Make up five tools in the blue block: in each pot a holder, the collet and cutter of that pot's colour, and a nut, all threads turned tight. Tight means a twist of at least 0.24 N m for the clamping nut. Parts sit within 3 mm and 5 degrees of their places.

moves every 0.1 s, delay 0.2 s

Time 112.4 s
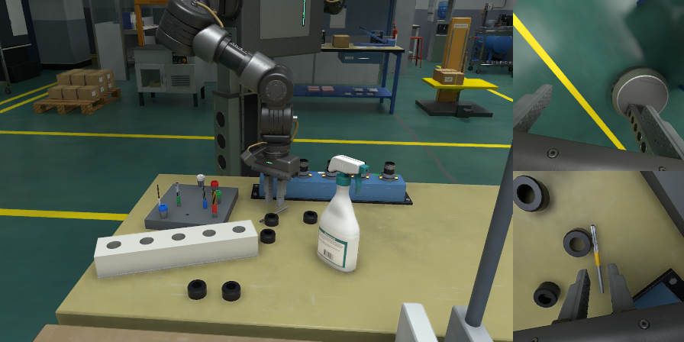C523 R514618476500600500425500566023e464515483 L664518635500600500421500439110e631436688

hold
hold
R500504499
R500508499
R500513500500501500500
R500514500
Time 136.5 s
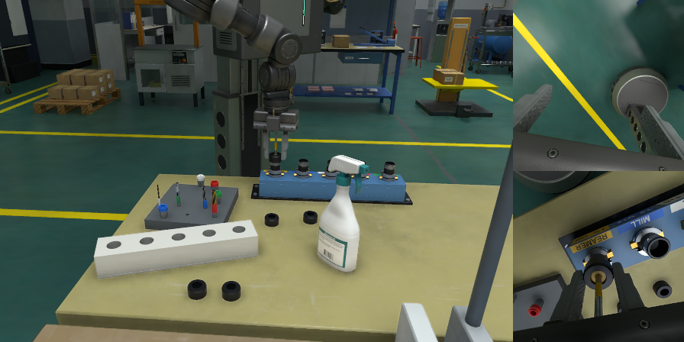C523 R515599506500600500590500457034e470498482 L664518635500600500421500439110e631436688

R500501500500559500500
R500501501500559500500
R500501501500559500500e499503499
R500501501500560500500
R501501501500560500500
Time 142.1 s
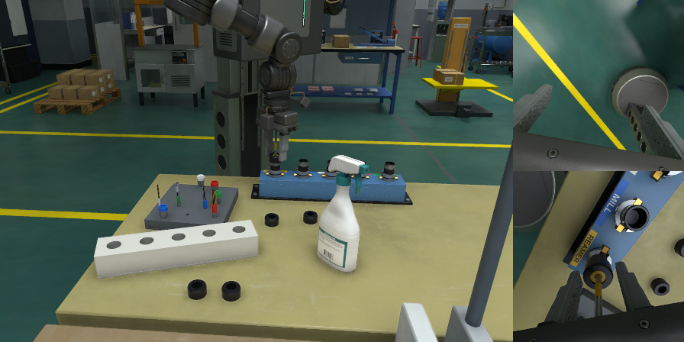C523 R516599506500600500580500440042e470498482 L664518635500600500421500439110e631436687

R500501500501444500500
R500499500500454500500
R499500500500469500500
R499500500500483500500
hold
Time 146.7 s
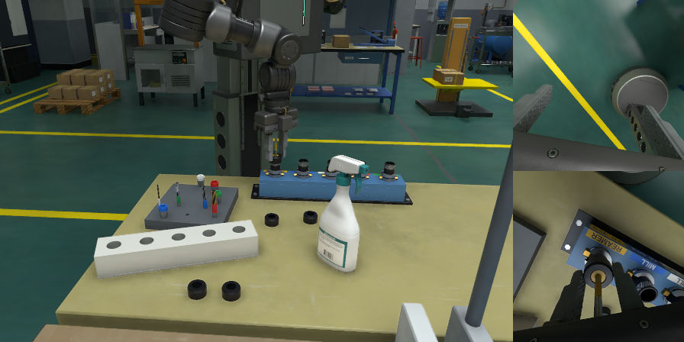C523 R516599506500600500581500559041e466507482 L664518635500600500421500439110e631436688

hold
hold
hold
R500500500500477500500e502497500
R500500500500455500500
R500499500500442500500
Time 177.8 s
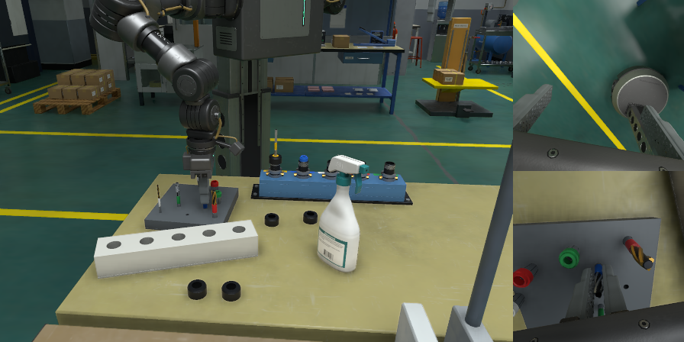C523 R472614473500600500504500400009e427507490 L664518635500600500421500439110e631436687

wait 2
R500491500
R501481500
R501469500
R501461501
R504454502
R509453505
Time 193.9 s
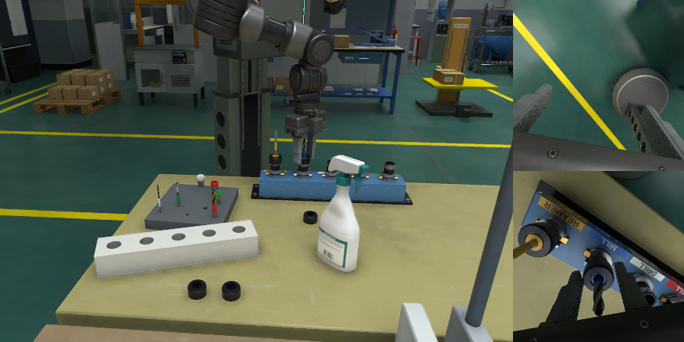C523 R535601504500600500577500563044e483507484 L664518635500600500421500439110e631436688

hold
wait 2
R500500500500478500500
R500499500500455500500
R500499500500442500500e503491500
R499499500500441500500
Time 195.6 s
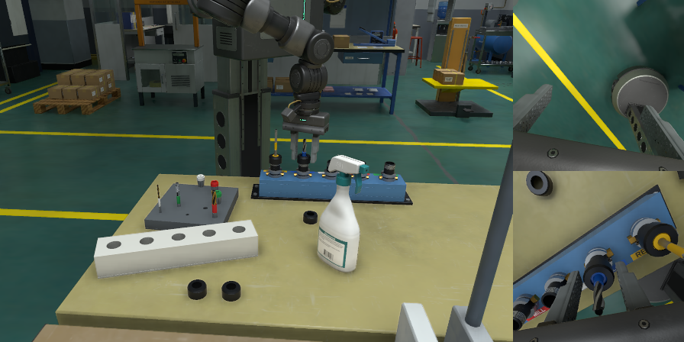C523 R534600504500600500403500522042e487498484 L664518635500600500421500439110e631436687

R500500500500441500500e506490502
R500500500500441500500
R500500500500442500500
R500499500500441500500e498500499
R500499500500441500500
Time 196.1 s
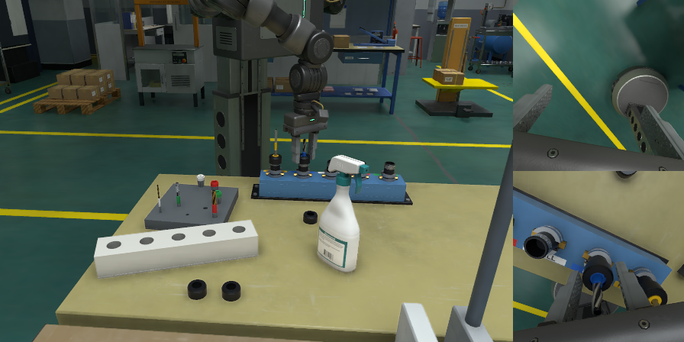C523 R534600504500600500430500429042e489494485 L664519635500600500421500439110e631436687

R500500500500441500500
R500501500500441500500e499504500
R500500500500442500500
R499500500500441500500
R500499500500441500500
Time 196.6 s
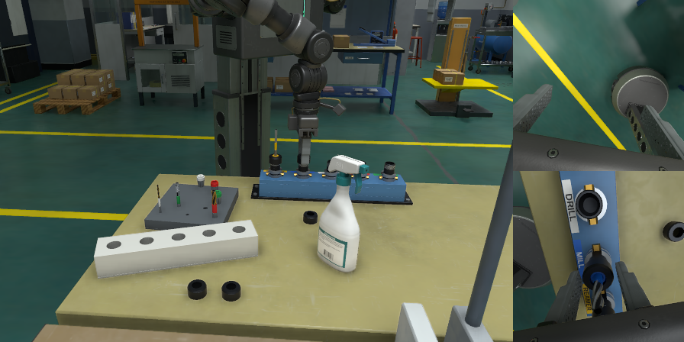C523 R535600504500600500524500403042e489495485 L664519635500600500421500439110e631437687

R500500500500442500500e498502499
R501500500500441500500
R500500500500441500500
R499500500500443500500
R500500500500454500500
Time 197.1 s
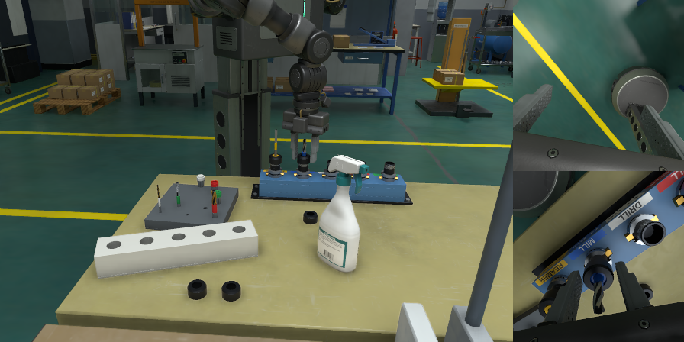C523 R534600504500600500595500470042e489494485 L664518635500600500421500439110e631436688

R500500500500468500500
R500500500500483501500
hold
hold
R499500500500500500482
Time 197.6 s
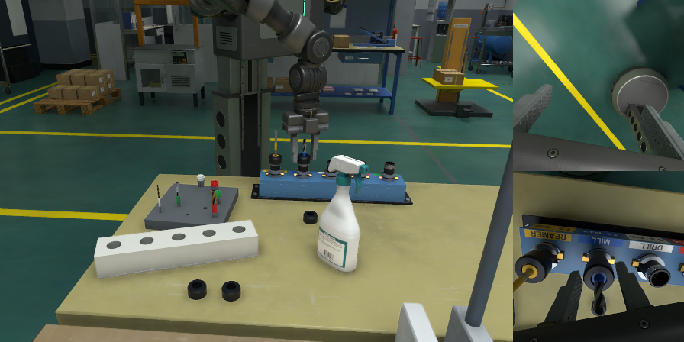C523 R534600504500600500596500529042e491492485 L664518635500600500421500439110e631436687

hold
hold
hold
hold
hold
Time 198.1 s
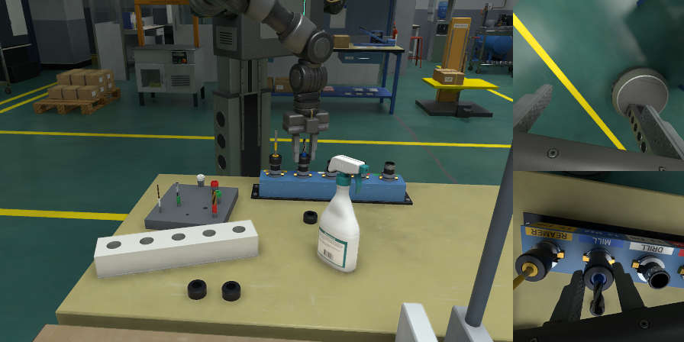C523 R534600504500600500596501529034e490492485 L664518635500600500421500439110e631436687

R500500500500524499500
R500500500500547499500
R500500500500559500500e495507498
R500500500500558500500
R500500500500559500500
R500500500500560499500
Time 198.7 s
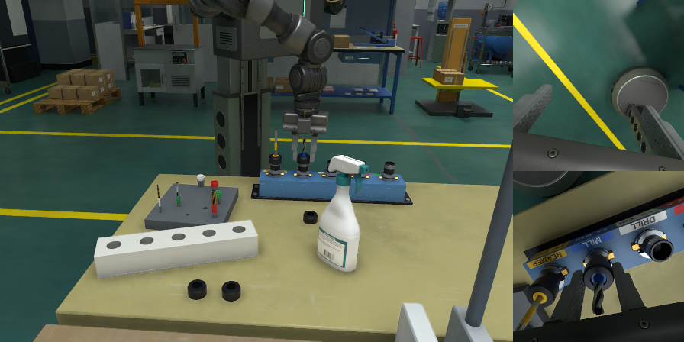C523 R534600504499600500592500460034e489495485 L664518635500600500421500439110e631436687

R500500500500560499500e496506499 Le500500501
R500500500500560500500
R500500500499560500500
R500500500499559500500
R500500500500559500500
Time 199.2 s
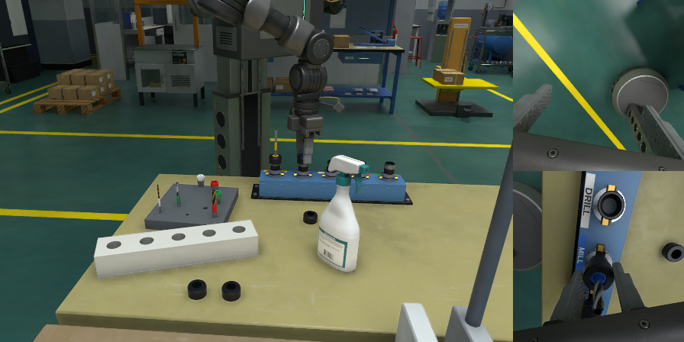C523 R534600504500600500511500401034e486499484 L664518635500600500421500439110e631436688

R500500500500560500500
R500500500500559500500e499507500
R500500500499560500500
R500500500499560500500
R500500500500560500500
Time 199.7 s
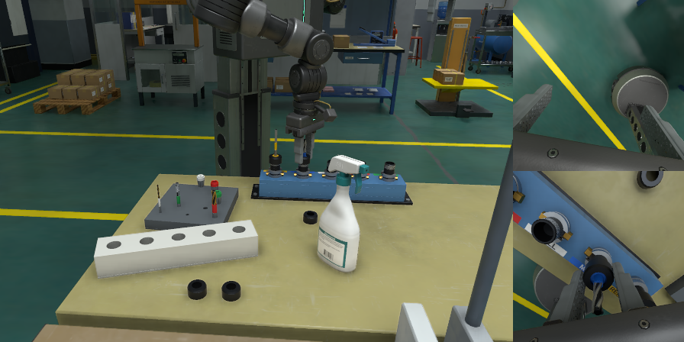C523 R534600505500600500421500439034e484503484 L664518635500600500421500439110e631436688

R500500500500559500500e499505500
R500500500500559500500
R500500500500560501500e502497500
R500500500500560501500e502496500
R500500500500560500500
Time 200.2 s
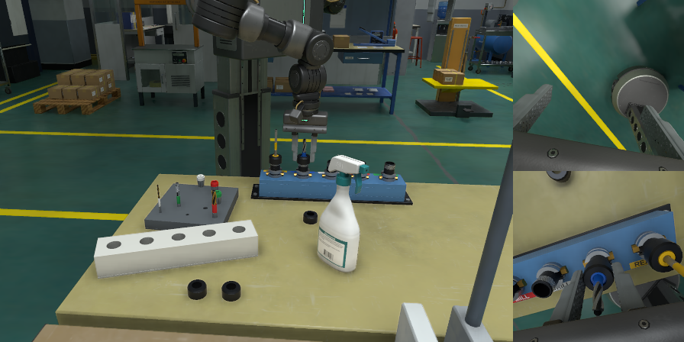C523 R534600505500600500407500537034e483506484 L664518635500600500421500439110e631436688

R500500500500559500500e499504500
R500500500500560500500e502495500
R500500500500560500500
R500500500500560500500e500501500
R500500500501559500500
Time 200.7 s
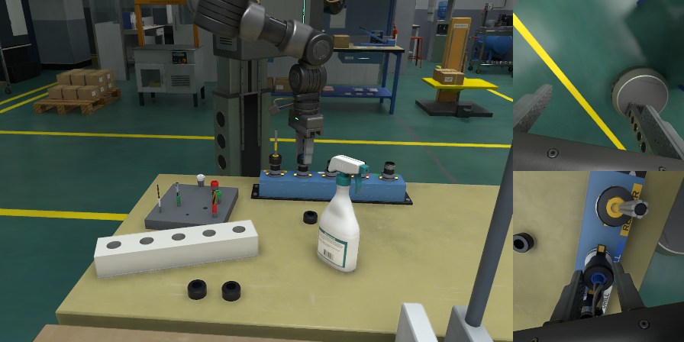C523 R534600505500600499485501599034e484505484 L664518635500600500421500439110e631436687

R500500500501560500500
R500500500500557500500e498505500
R500500500500546500500
R500500500500532500510
R500500500500517500508
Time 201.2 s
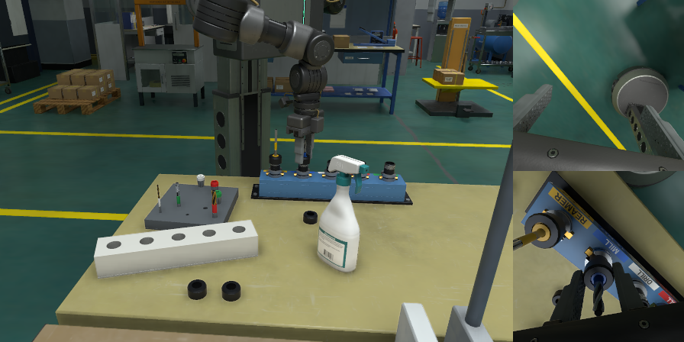C523 R534600505500600500573500569034e483508484 L664518635500600500421500439110e631436688

hold
hold
hold
hold
hold
hold
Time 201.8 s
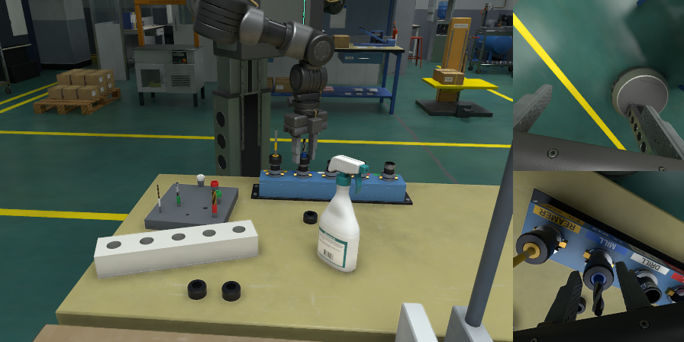C523 R534600505500600500582501557042e483509484 L664518635500600500421500439110e631436688

R500500500500478500500
R500500500500455499500
R500500500500441499500e502492500
R499500499500440500500
R500499500500440500500
R499500500500440500500
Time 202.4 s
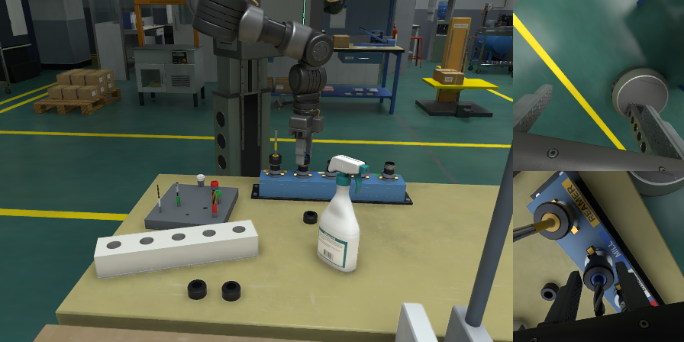C523 R534600504500600500526500597042e483506484 L664518635500600500421500439110e631436688

R500500500500441500500e503492500
R500500499500440500500
R500499500500440500500
R500499500500440500500e504491501
R500500500499441500500
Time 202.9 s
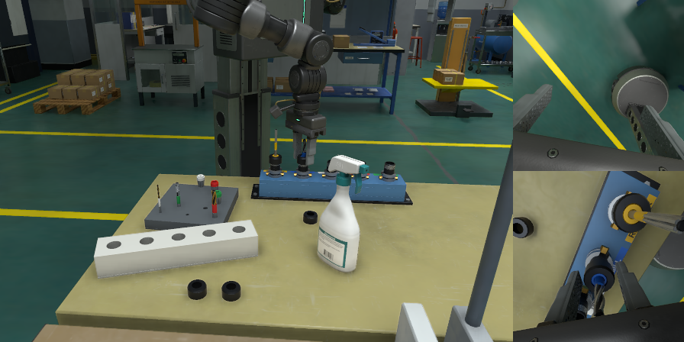C523 R534600504500600500430500571042e484503484 L664518635500600500421500439110e631436687

R500500500499440500500
R500500500500441500500e504491500
R500500500500441500500
R499500500500440500500
R500500500500440500500
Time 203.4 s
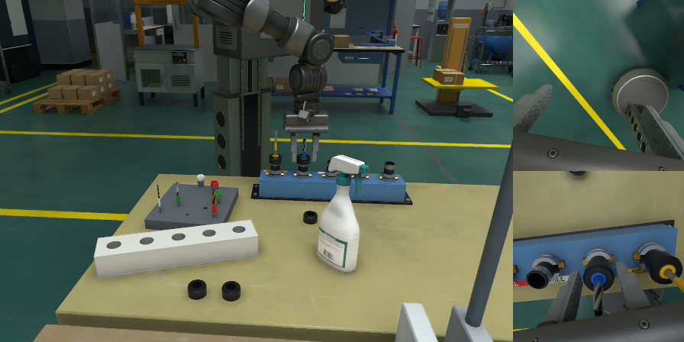C523 R534600504500600500403500476042e487499484 L664518635500600500421500439110e631436688

R500499500500441500500e504489501
R500500500500441500500
R500500500500441500500
R500500500500441500500e498500499
R499500500500440500500
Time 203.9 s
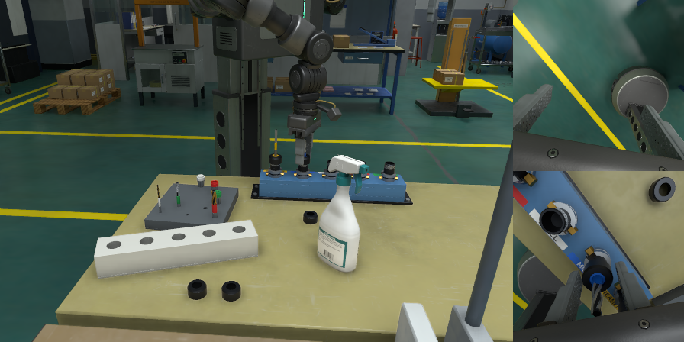C523 R534600504500600500471500404042e489495485 L664518635500600500421500439110e631436687

R499500500500440500500
R500500500500441500500e500500500
R501499500500440500500
R500500500500440500500
R500500500500440500500
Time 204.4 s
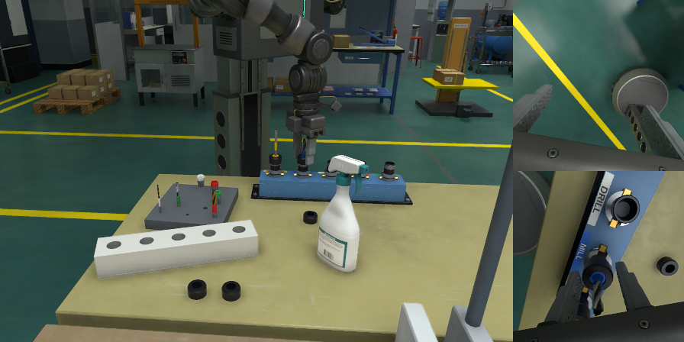C523 R534600504500600500568500427042e489495485 L664519635500600500421500439110e631436687

R500500500500441500500
R500500500500443500500
R500500500500454500500
R499500500500468500500
R500499500500483500500
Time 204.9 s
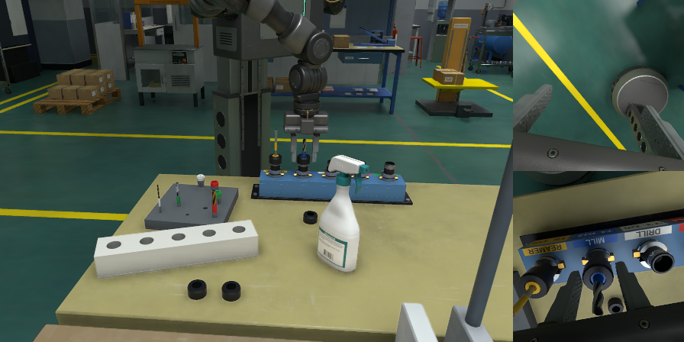C523 R534600504500600500599500515042e491492485 L664518635500600500421500439110e631436687

hold
R500500500
R499500500500500500482
hold
R500500500
hold
